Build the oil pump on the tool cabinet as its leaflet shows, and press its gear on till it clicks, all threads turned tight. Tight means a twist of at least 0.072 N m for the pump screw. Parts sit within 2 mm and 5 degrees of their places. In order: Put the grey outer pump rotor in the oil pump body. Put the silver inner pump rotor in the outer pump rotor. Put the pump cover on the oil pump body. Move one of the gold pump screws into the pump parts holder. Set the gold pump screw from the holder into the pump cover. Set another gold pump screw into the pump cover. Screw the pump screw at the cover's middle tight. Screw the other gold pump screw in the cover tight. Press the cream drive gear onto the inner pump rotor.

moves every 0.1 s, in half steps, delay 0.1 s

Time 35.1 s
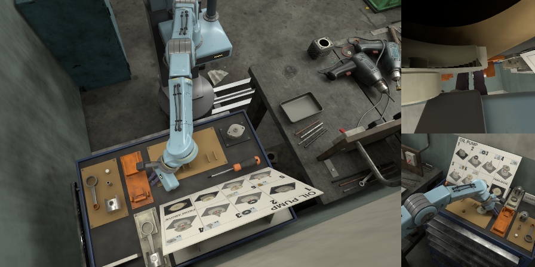C566 R460721298443574465553500415008e487666397

hold
R500492500
R504482502
R513466510500496500500
R523454522500490500500
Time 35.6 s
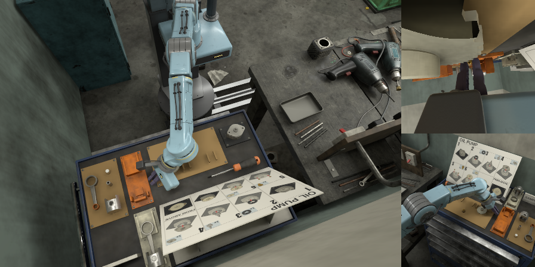C566 R461719299443574464553500415008e487666397

R540452538500484500500
R555462549500480500500
R567478559500476500500
R574498564500474500500
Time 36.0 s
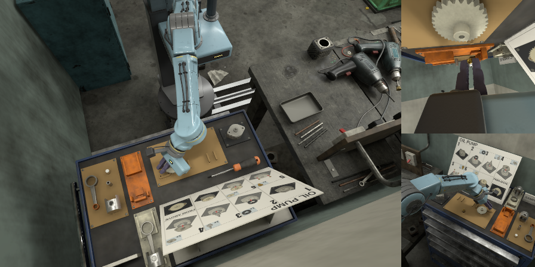C566 R473709309450574455566500425008e491643409

R572518564502474501500e515440549
R561536554503476499500
R542544537501484498500
R524536520500492500500
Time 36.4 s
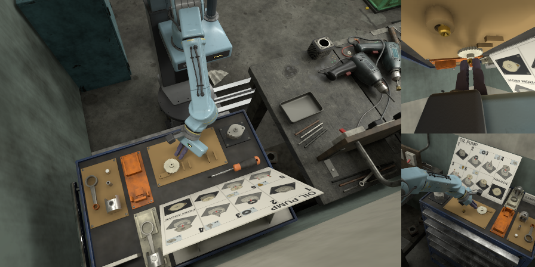C566 R485714321458574448577500437008e493634416

R507524508
R499516502
R500508500
hold
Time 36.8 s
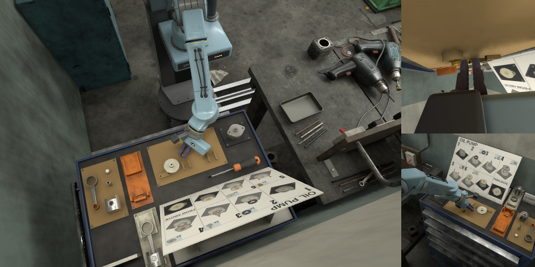C566 R487719322459574447579500438008e495635416

hold
hold
R498500499500500500510
R498500499500500500506
hold
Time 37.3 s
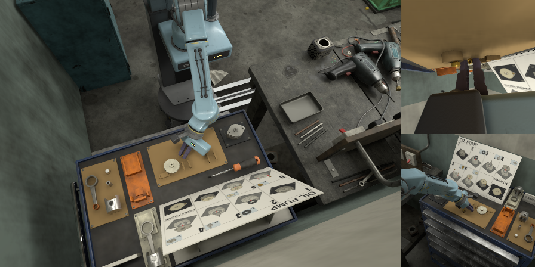C566 R487719322459574447579500438012e495635416

hold
hold
R500498500
R499494502
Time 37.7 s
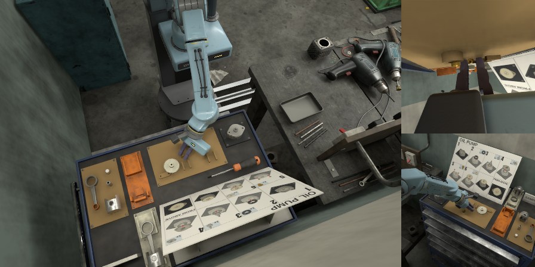C566 R487719322459574447579500438014e495635416

R499488502499506497500
R499486502497518492500
R500484500492536488500
R504488502489552482500
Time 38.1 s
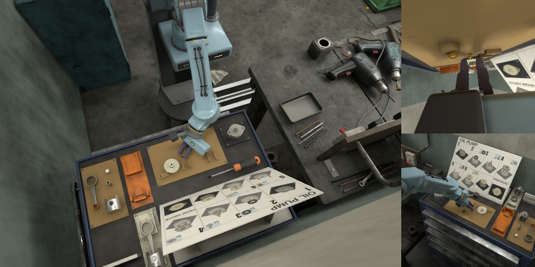C566 R487717323456575450572496431014e495634416

R506492501485566475500
R504496502484574473503
R504498502484576473500
R504498500484576473500
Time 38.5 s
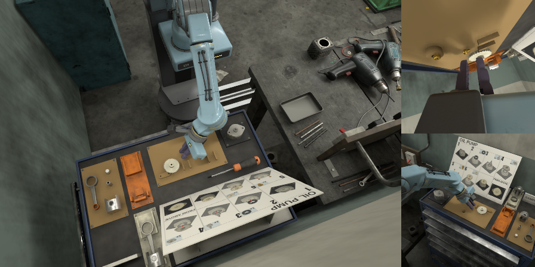C566 R488715323449580469518475405017e500640412

R506498501486576474500
R504500502486576474500
R504500502484574473500
R504500502484576473500
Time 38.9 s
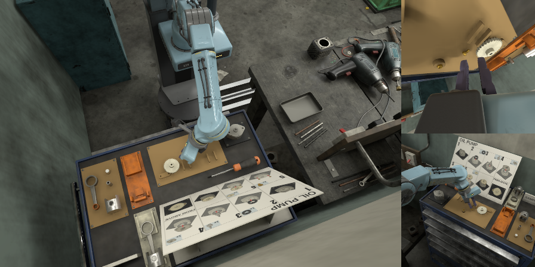C566 R488715323452587487465467412017e501646408

R504500500484576473500
R504500500484574473500
R504500502484576473500
R504502502486576474500
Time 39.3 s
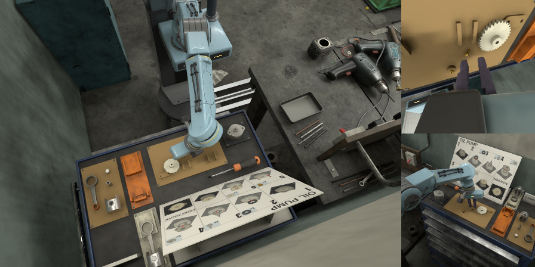C566 R489714323468595499417471452017e499651404

R504502500486574472500
R504500500484574473500e467490505
R502500501483572475500
R502500501488558479500
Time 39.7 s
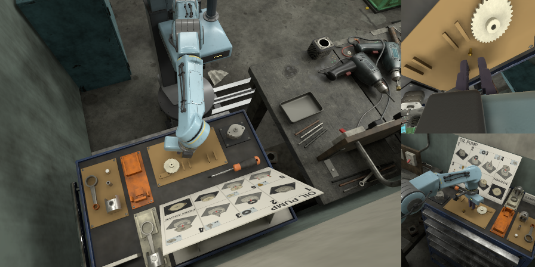C566 R490715323488599501401488509017e493652404

R502500501492542483500
R502500501495524491500
R500500500497510497500
hold
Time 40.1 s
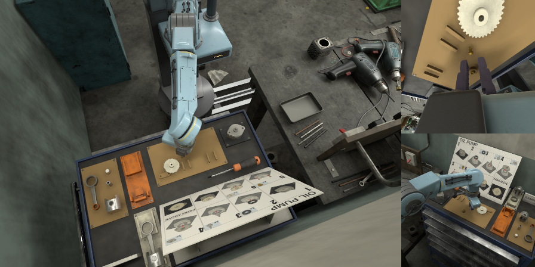C566 R491715323498600497407500537017e490648406

hold
hold
R500508500
R498516499500502500500
R499522497
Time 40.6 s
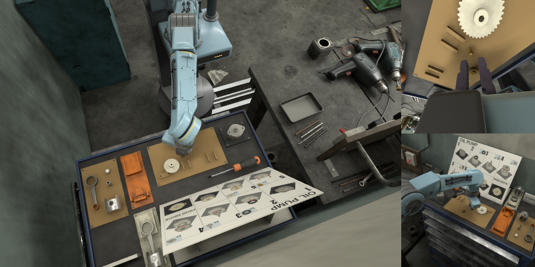C566 R491715323498600496407500537017e490648405

R499524497500502500500
R500518500
R499512502
R497504501
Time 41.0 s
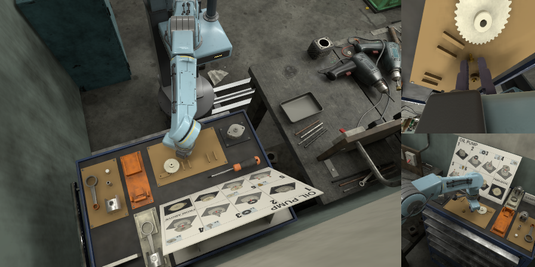C566 R491720323499600497408500539017e490650404

R495502502
R495500502500500500483
hold
hold
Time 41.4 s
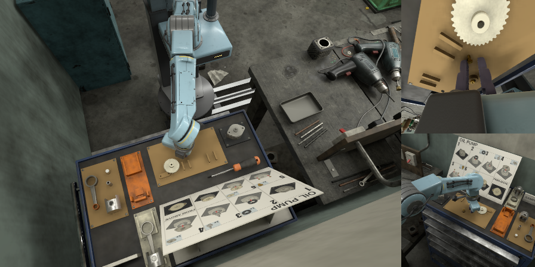C566 R490721323499600496408500539014e489650405

hold
hold
hold
hold
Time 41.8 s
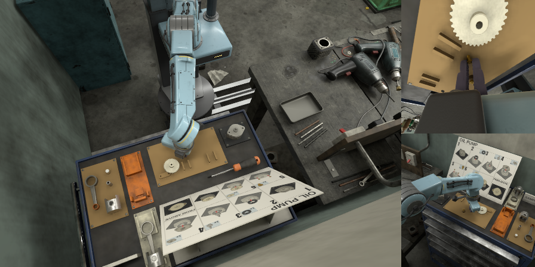C566 R490720323499600496408500539007e489650405

hold
R502494501
R504486502503502499500
R515468507509508491500
R530456511516516479500
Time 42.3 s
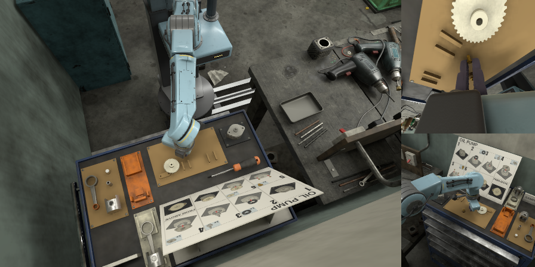C566 R491718324500600498408500540007e489649405

R547452522527524466500
R565454527535532457500
R575462532543538449500
R583470536549542441500
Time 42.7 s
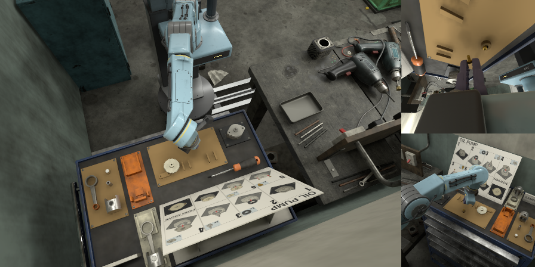C566 R505707330533592520424514563007e487656401

R584484538550544439500
R586492539550544439500
R588500538550544439500
R581510535548544443500
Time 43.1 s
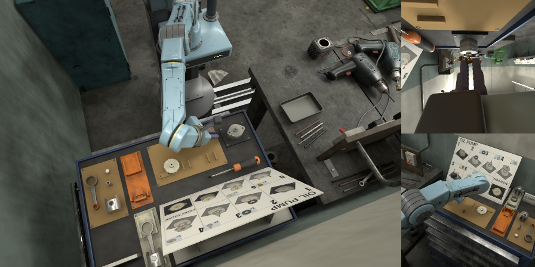C566 R523704338576557530456512589007e482655402

R565514527539536454500
R542514519526524468500
R522512510515514482500
R509506504
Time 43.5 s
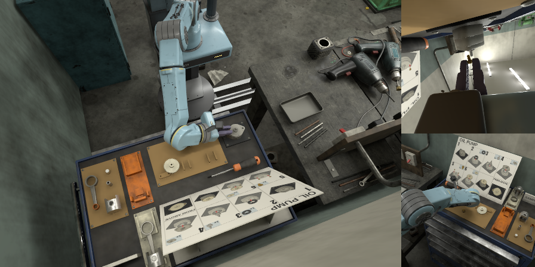C566 R533707342592531523476501597007e480653403

hold
R500500500
hold
R498502499
hold
R497506501
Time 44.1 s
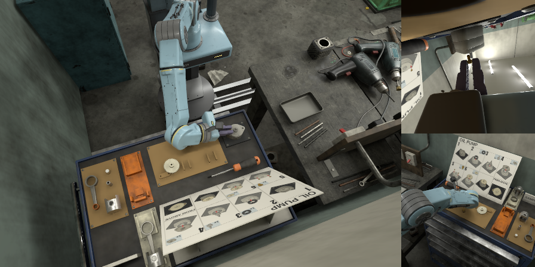C566 R534707342593529522477500597007e480653403

R499508502
R500508500
R500508500
R500510500
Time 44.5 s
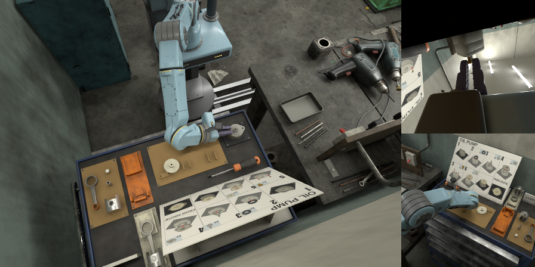C566 R533709343593529522477500597007e479654403

R500510500
hold
hold
R500500500
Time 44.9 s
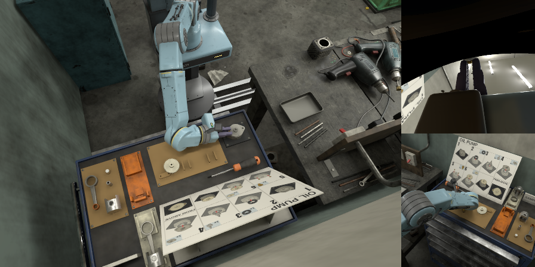C566 R533710342593529522477500597007e479654402

hold
hold
hold
R500500500500500500510
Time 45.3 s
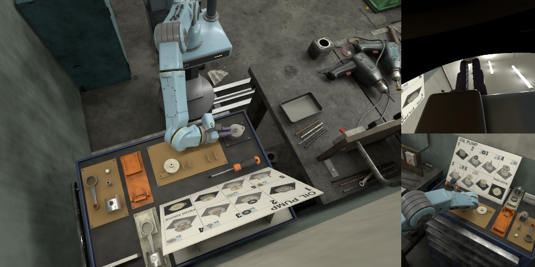C566 R533710342593529522477500597007e479655402

R500500500500500500505
hold
hold
hold
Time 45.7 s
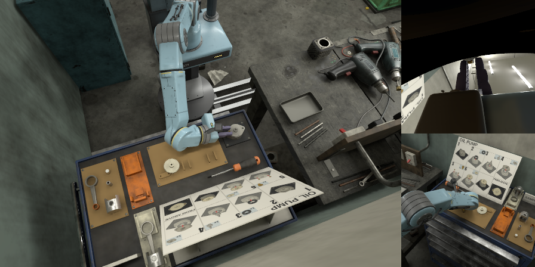C566 R533710342593529522477500597013e479655402

hold
R500498500
R495488498496496505500
R485474495492492514500
R465464491481486531500
R445460486471478548503
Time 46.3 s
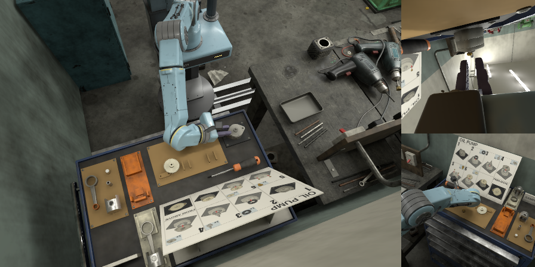C566 R531707341589538524473503596013e480653403

R429468483464472560500
R419482481460468568500
R415498479459466571500
R418512478460468569500
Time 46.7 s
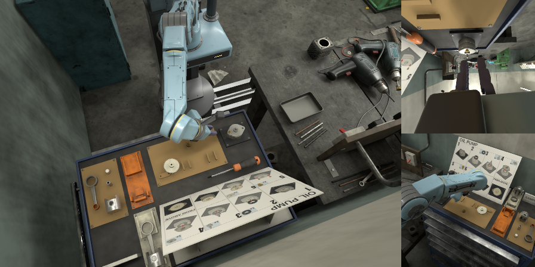C566 R512701337550584522445511583016e486647407

R420530479460468568500
R427546482465470563500
R449544488475478546500
R467534491482486529500
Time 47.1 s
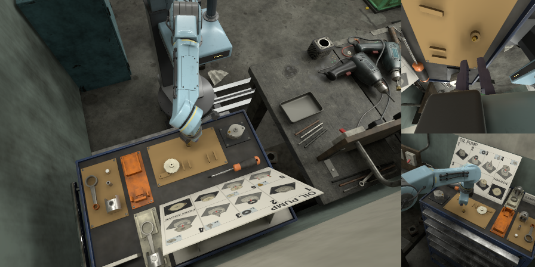C566 R497709333507600504426502567016e493641411

R485520495491494516500
R496508498
hold
hold
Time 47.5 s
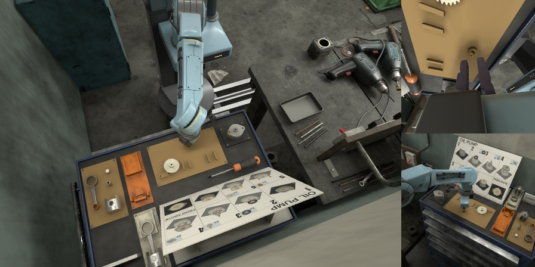C566 R496712332500600500424500565016e494640412

R500508500
R500518500
R501524498
R501526498
